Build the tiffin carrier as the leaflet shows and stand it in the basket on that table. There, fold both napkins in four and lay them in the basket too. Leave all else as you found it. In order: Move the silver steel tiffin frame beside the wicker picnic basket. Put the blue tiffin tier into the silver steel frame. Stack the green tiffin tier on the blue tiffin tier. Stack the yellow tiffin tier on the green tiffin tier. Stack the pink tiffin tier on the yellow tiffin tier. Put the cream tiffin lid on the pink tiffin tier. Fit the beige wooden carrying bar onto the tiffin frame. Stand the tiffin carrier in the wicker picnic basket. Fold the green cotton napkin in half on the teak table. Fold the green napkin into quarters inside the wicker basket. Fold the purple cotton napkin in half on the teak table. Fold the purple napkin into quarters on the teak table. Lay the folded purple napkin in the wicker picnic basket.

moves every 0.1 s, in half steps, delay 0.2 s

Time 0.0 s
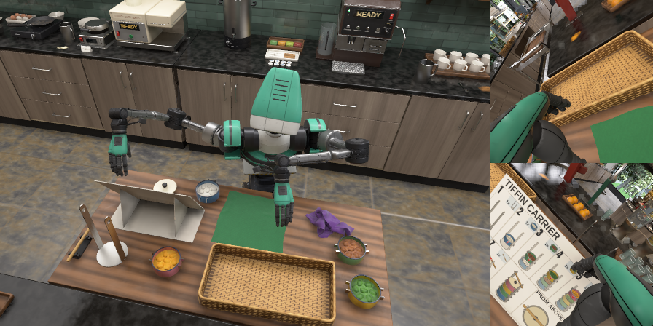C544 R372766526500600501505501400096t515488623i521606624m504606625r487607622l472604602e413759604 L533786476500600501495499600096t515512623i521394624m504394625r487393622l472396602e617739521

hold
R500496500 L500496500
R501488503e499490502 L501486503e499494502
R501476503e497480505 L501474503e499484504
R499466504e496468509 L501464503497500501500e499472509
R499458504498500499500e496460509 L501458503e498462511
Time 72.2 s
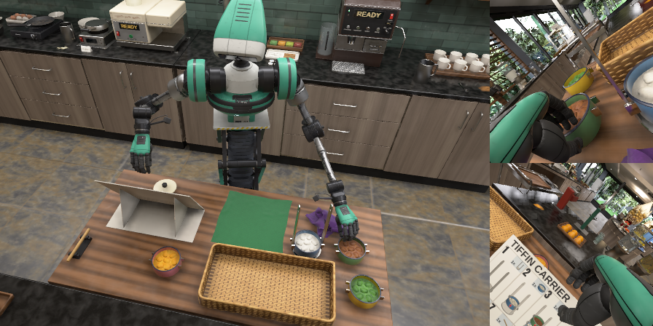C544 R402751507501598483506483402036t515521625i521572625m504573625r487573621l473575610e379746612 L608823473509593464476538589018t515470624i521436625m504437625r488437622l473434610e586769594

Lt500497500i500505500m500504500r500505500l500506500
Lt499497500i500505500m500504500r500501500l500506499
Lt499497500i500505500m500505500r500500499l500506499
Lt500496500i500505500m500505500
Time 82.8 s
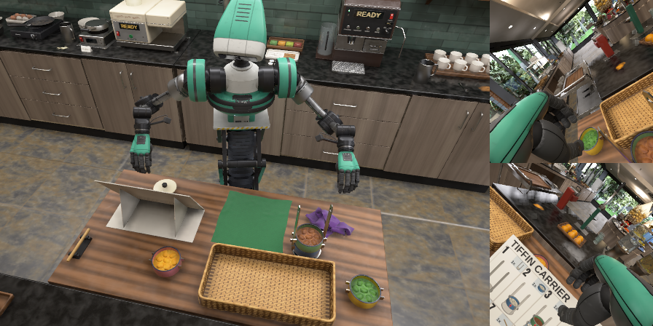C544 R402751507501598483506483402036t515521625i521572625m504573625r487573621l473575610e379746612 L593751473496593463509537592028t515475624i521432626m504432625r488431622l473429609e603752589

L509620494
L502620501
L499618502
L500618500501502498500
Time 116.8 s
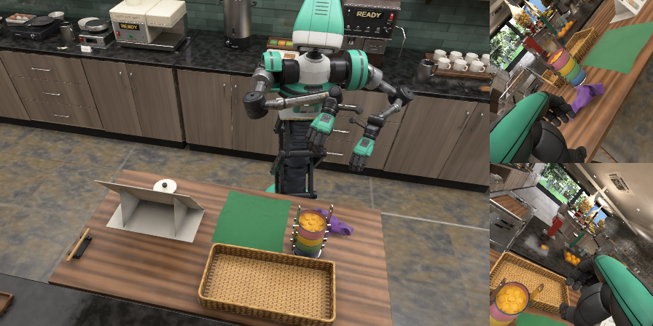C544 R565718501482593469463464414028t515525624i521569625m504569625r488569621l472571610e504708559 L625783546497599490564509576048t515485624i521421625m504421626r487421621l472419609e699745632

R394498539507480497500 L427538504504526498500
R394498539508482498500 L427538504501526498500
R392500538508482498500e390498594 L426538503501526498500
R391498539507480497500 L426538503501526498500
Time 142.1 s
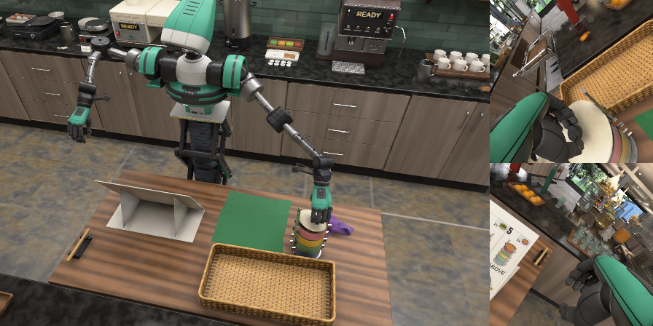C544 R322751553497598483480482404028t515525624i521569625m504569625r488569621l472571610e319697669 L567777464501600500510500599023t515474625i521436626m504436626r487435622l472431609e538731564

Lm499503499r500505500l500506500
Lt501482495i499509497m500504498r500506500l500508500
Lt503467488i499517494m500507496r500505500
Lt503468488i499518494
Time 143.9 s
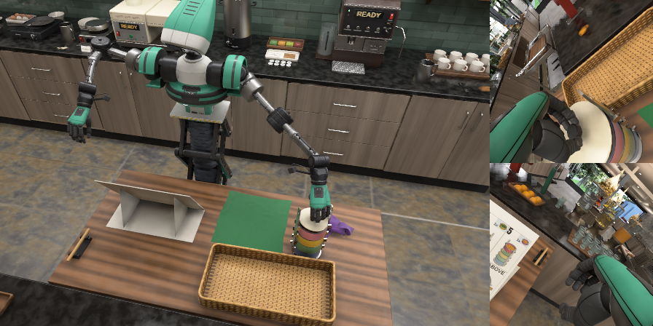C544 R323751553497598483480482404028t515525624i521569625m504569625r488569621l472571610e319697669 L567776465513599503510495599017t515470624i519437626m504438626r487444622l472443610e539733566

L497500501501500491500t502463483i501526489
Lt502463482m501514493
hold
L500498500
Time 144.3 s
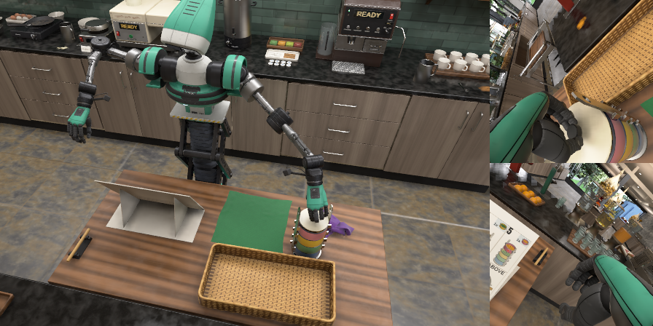C544 R322751553497598483480482404028t515525624i521569625m504569625r488569621l472571610e319697669 L567776465521598505509493599016t517469624i520437626m504439626r487444622l472443610e539734566

hold
L500504500
L500510500499500497500
L499514502
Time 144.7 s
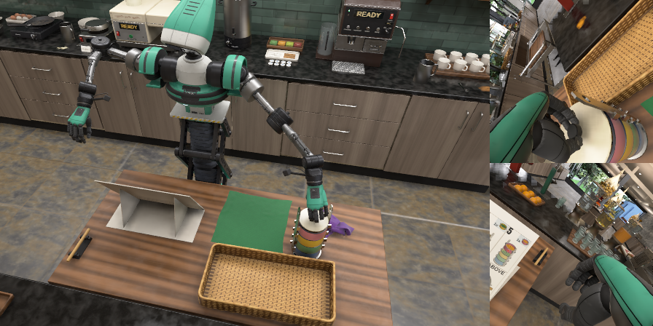C544 R323751553497598483480482404028t515525624i521569625m504569625r488569621l472571610e319697669 L567776465521598505509493599016t516469624i522437626m505438626r487444622l472443610e539734566

L497512501498500499500
L499508502498500499500t502464483m500516492
L500502500
L500498500
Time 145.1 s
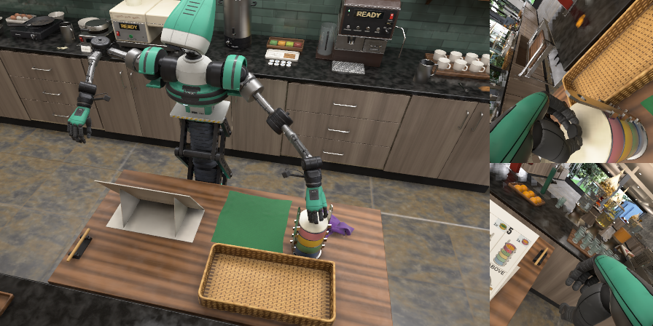C544 R323751553497598483480482404028t515525624i521569625m504569625r488569621l472571610e319697669 L567779465522597504509494599016t516469624i522437626m505438626r487444622l472443610e539735567

hold
Lt502472489i498519492m501512494
L500500500t501490497i499507498m501504498
Lt500501500i500499500m500499500r500499500l500499500
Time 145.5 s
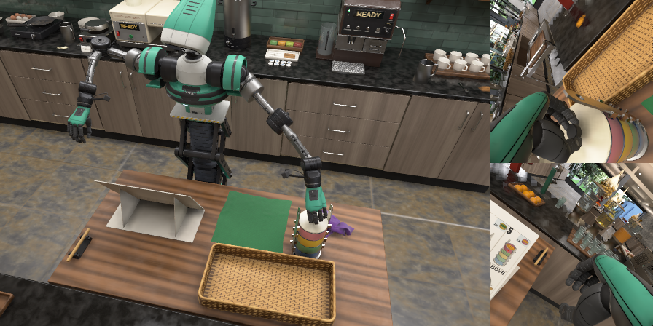C544 R322751553497598483480482404028t515525624i521569625m504569625r488569621l472571610e319697669 L567779465523597504509494599016t514469624i522438626m503438626r487444622l472443610e539735567

Lt500501500i500499500m500499500r500498500l500498500
Lt500501500i500498500m500498500r500497500l500497500
Lt500501500i500498500m500498500r500497500l500497500
Lt500504500i500495500m500495500r500493500l500493500
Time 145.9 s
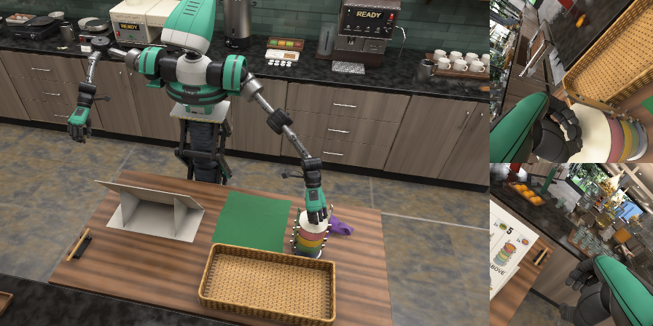C544 R323751553497598483480482404028t515525624i521569625m504569625r488569621l472571610e319697669 L567779465523597504509494599021t515472624i522436626m503436626r487443622l472441610e539735567

Lt500510500i500491499m500491499r500484500l500485500
Lt500511500i499490499m501489499r500487500
Lt501507500m501493499r500489500l500489500
Lr500494500l500493499
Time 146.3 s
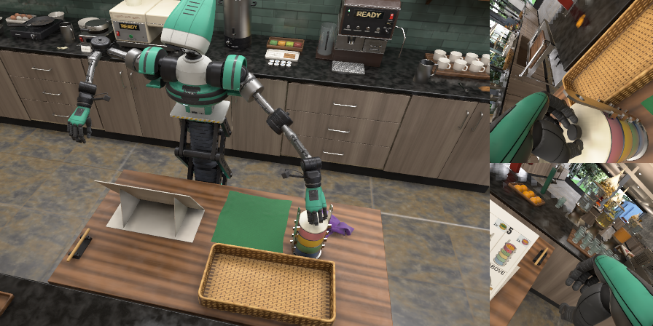C544 R322751553497598483480482404028t515525624i521569625m504569625r488569621l472571610e319697669 L567779465523597504509494599034t514478624i522429626m503429626r487432622l472430610e539735567

hold
hold
hold
hold
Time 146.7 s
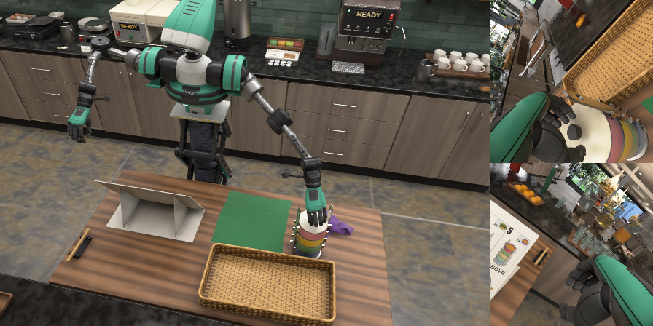C544 R322751553497598483480482404028t515525624i521569625m504569625r488569621l472571610e319697669 L567779465523597504509494599044t515483624i521424625m504424625r487423622l473421609e539735567

Rt500499501i499502501m500499500
Rt500491502i498511502m500491494r500495498l501499499
Rt500478502i497524501m501478477r501479485l503487495
Rt500469499i495531498m502477462r502473467l507472480
Rt501472497i496525496m502488461r502478454l506471463
Ri497514497m501497473r501493465l505484458
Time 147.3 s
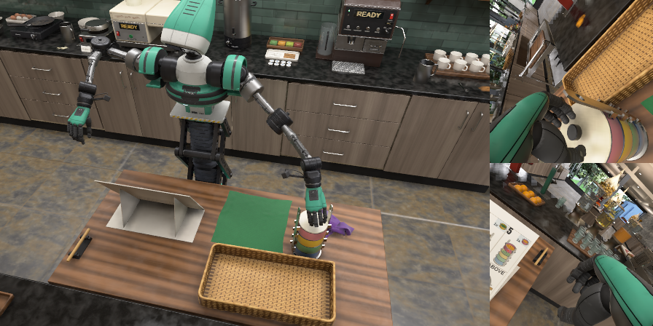C544 R322751553497598483480482404043t514511626i519586627m504552610r488554612l474562606e319697669 L567779465523597504509494599044t515483624i521424625m504424625r487423622l473421609e539735567

Rr500499479l501497474
Rm500499495l500500489
Rt500499500r500500496
Rl500500498
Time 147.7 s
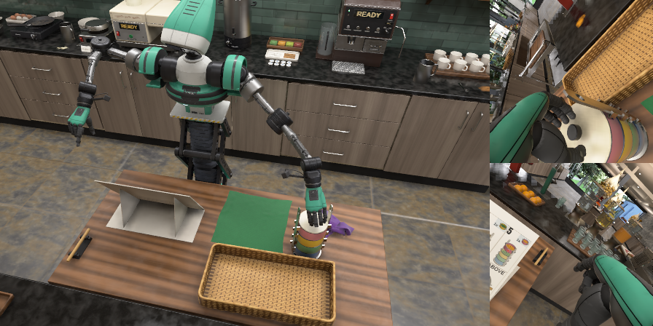C544 R322751553497598483480482404071t515489623i515606624m506544576r490540569l479539563e319697669 L567779465523597504509494599044t515483624i521424625m504424625r487423622l473421609e539735567

Rl500500498
R498504499t500509502i500491502l500500498 L500494500
R497518493502498501500t500512502i500486502 L500476500
R495534487503496499500t500511501i500484501 L500454500501500503500
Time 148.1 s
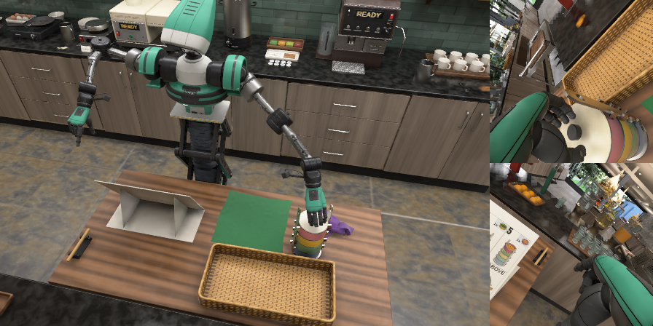C544 R322751553497598483480482404072t515488623i515606624m506544575r490540567l479539561e319697669 L567779465523597504509494599044t515483624i521424625m504424625r487423622l473421609e539735567

R492550480503494499500t500510500i500488500 L502438501498500511500
R487562477504494501500t500509500i500490500 L502430501498500518500
R486570474506492499500t500510500i500495500 L503420502496500524500
R486574471506492499500t500501500 L499420509494500527500
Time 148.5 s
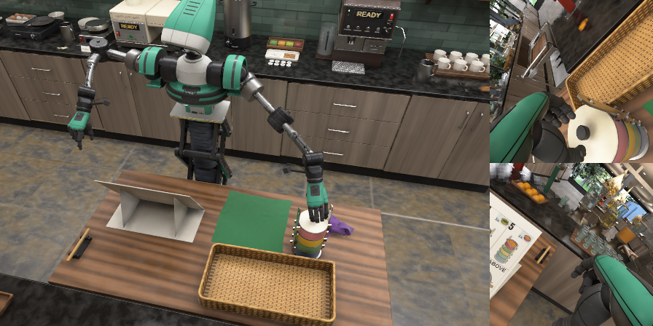C544 R321759550497599485483484403048t515503625i515587625m506544575r490540567l479539560e316699663 L567769465518598503509495599044t515483624i521424625m504424625r487423622l473421609e540731566

R486576471506492499500t500512500i501486499m500500498r500500498l500501498 L480436525494500523500
R488574472504492501500t500500499i500499500m500500499r500500499l500500499 L457456546494502515500
R486572474504492501500t500501499 L437476564493504507500
R486574474504492501500t499498499m500500501r500500501 L425490575493506503500
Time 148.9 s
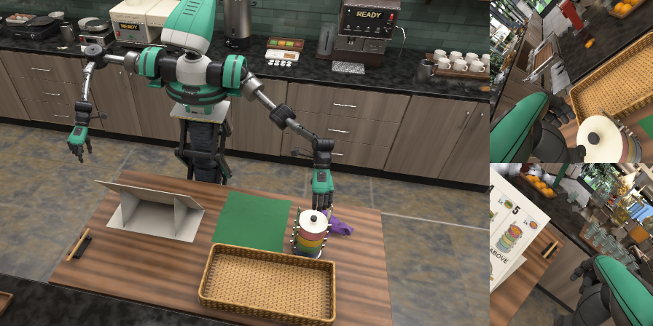C544 R318774544499599489489489401033t515512625i516576625m506544574r490540565l478539559e313705653 L564755468502600499510501600044t515483624i521424625m504424625r487423622l473421609e545731570

R486574471504492501500 L417498579493506503500
R486576471504492501500t500501500 L417498579493506503500
R486574471504492501500 L418498577493506503500
R486574471504492501500 L420498579493506503500
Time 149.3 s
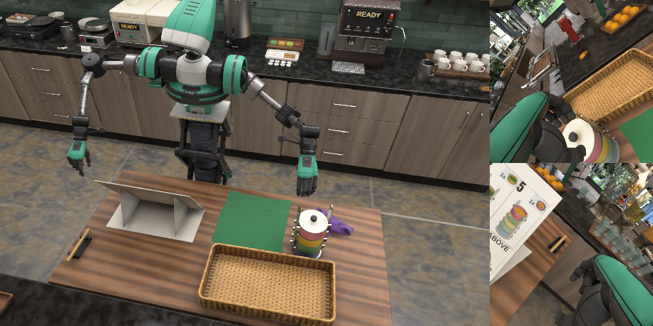C544 R316790538500600493496493400037t515511624i515582626m506544574r490540566l478539559e312713643 L549752483500600493513507599044t515483624i521424625m504424625r487423622l473421609e551741588

R486574471504492501500 L420500579495506504500
R486572474504492501500 L422500580496506502500
R487566477504494501500e512534450 L425498575494506501500
R490556479504494501500 L432498568494504501500
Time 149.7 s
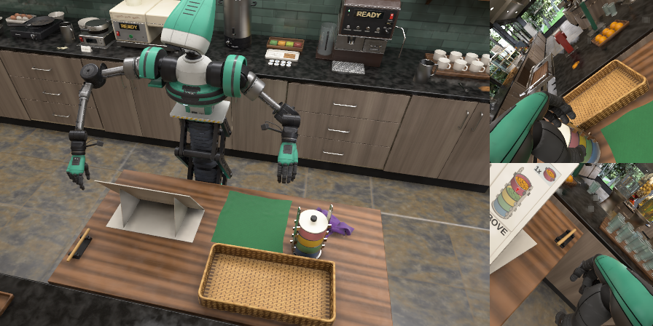C544 R313806533500600497502497400036t515512624i515582626m506544574r490540566l478539559e313721632 L532751499498599487517513598044t515483624i521424625m504424625r487423622l473421609e550751601

R492540483 L446500555496504502500
R495528489502498501500 L462500537
R496512495 L482500519
hold
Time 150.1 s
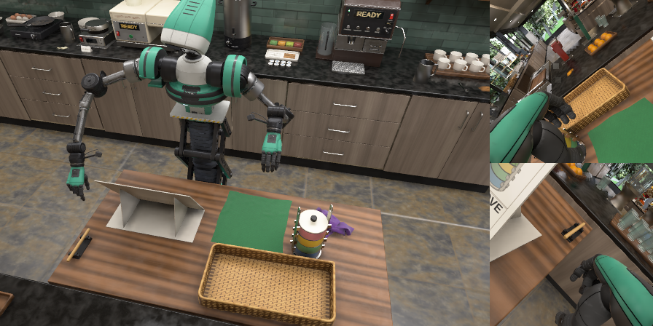C544 R311817529500600500506500400036t515512624i515582626m506544574r490540566l478539559e316727625 L520751512497598483519517597044t515483624i521424625m504424625r487423622l473421609e546757609

R500500500500500500500
hold
hold
hold
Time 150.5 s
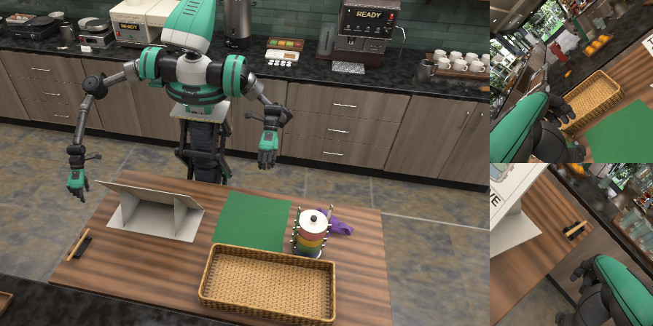C544 R311818528500600500506500400036t515512624i515582626m506544574r490540566l478539559e316727624 L519751513497599483520517597044t515483624i521424625m504424625r487423622l473421609e546757609

Re502508508
Re504522512
Re507528514 L500500500
R499500502e508532513
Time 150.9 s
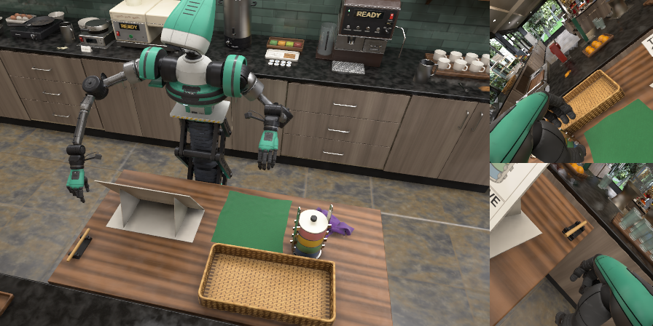C544 R311818528500600500506500400036t515512624i515582626m506544574r490540566l478539559e316729625 L519751513497599483520517597044t515483624i521424625m504424625r487423622l473421609e546757609

Re510530514
R501502503e510532514
Re513532513
Re515536513
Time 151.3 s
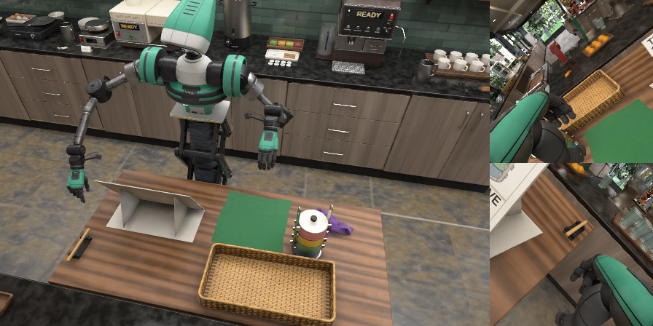C544 R310817528500600500506500400036t515512624i515582626m506544574r490540566l478539559e318736628 L519751513497599483520517597044t515483624i521424625m504424625r487423622l473421609e546757609

R499500502e517538511
Re520542509
Re524544507
R500500500e528544505
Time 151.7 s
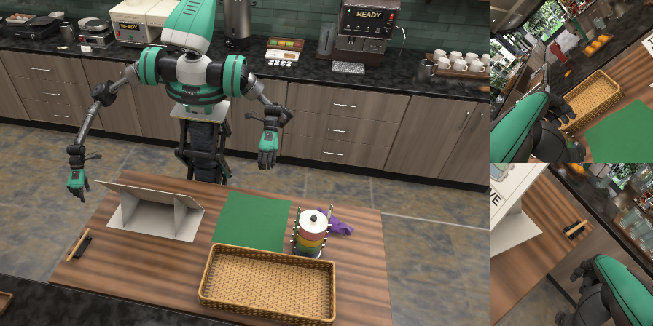C544 R310818528500600500506500400036t515512624i515582626m506544574r490540566l478539559e322744631 L519751513497599483520517597044t515483624i521424625m504424625r487423622l473421609e546757609

R501502503e530548501
R501502503501500498500e536548500
Re541548497
R502502501e543546493
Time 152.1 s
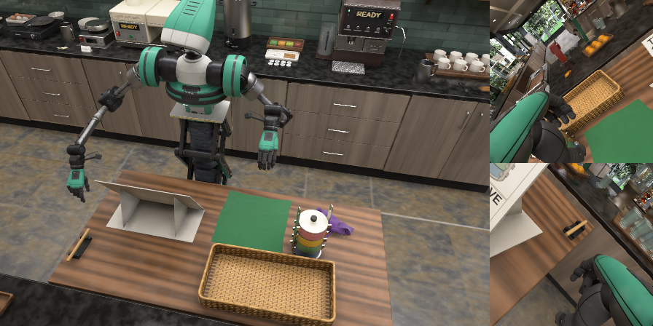C544 R310817528500600499506499400036t515512624i515582626m506544574r490540566l478539559e328753632 L519751513497599483520517597044t515483624i521424625m504424625r487423622l473421609e546757609

R502502501e531532494
Re514514497
hold
hold
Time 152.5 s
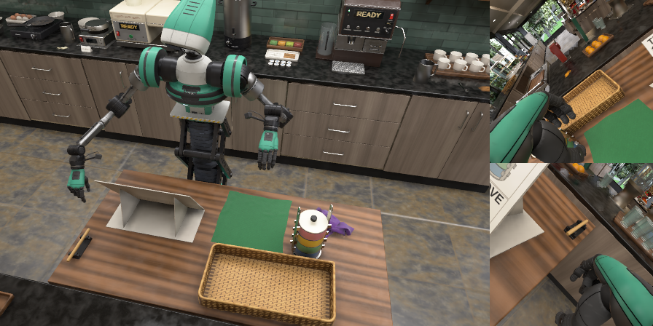C544 R310818528500600500506500400036t515512624i515582626m506544574r490540566l478539559e335760631 L519751513497599483520517597044t515483624i521424625m504424625r487423622l473421609e546757609

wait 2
B495497500
B486491500
B475485499
B467480499
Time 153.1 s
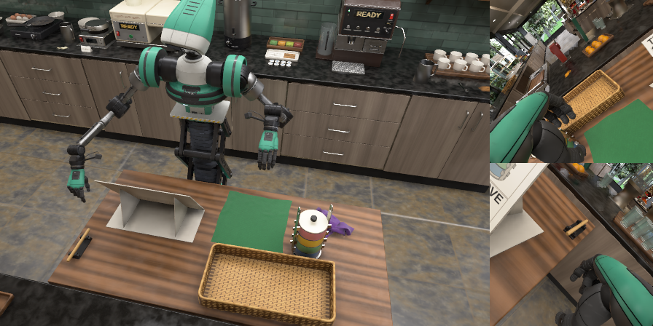C544 R310818529500600500506500400036t515512624i515582626m506544574r490540566l478539559e334760633 L518752514497599484520517597044t515483624i521424625m504424625r487423622l473421609e545757612

B461476499
B458474499
B458474499
B460476499
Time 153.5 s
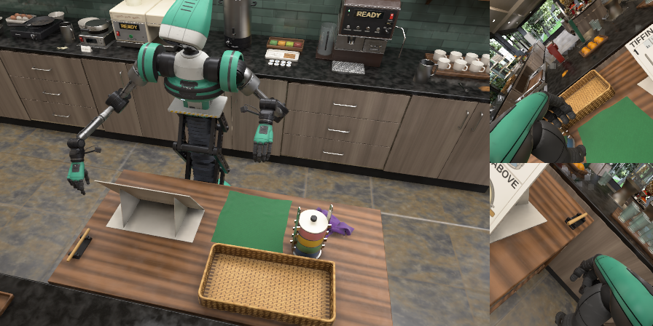C544 R304817546500600500506500400036t515512624i515582626m506544574r490540566l478539559e327760651 L512751531497599483520517597044t515483624i521424625m504424625r487423622l473421609e539757628

B465479499
B473483499
B483489499
hold
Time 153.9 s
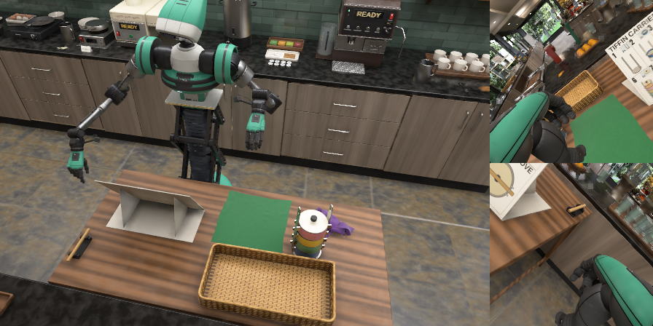C544 R297817564500600499506499400036t515512624i515582626m506544574r490540566l478539559e322760667 L505751548497599483520517596044t515483624i521424625m504424625r487423622l473421609e533757644

B498497502
R503500492502500501500 B500494506
R501500498 B499491509
B499487512
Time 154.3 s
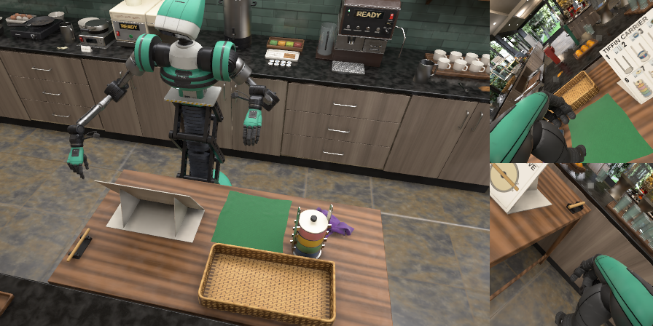C544 R296818566500600500506500400036t515512624i515582626m506544574r490540566l478539559e320760669 L504751551497599483520517597044t515483624i521424625m504424625r487423622l473421609e531757647

B499483516
B499479519
B499476522
B499472526
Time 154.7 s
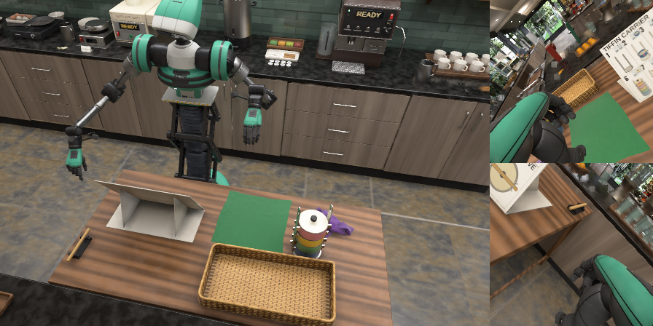C544 R294817563500600500510500400036t515512624i515582626m506544574r490540566l478539559e313760666 L503751556497599483516517597044t515483624i521424625m504424625r487423622l473421609e526757653

B499469530
B498465532
B498462535
B498459538
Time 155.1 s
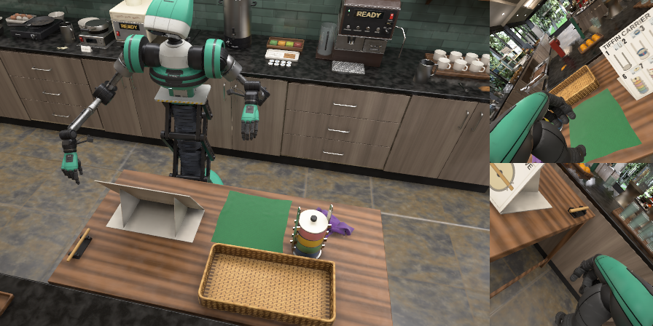C544 R292817556500600500518500402036t515512624i515582626m506544574r490540566l478539559e302760660 L500751565499599483508517598044t515483624i521424625m504424625r487423622l473421609e514757664

B498456541
B498453543
B498451545
B498449547
